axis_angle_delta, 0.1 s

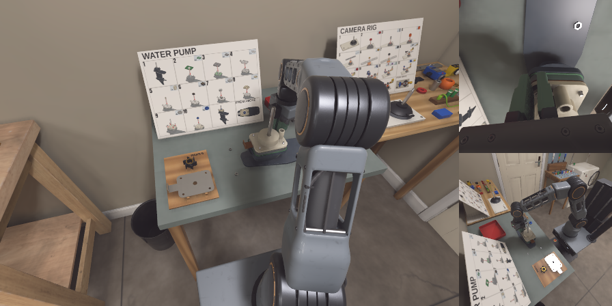R 510 -154 97, -2 3 -100, -97 -25 2, 9. Base. Head -14 49. Camera 16 147 590, 64 -16 -75, -25 -97 0

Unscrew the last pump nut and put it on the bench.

position: 0.7 0.4 0.0; rotation: 0.02 -0.05 1.00 28.3; gripper: 0.0
base: 0.0 0.0 0.0
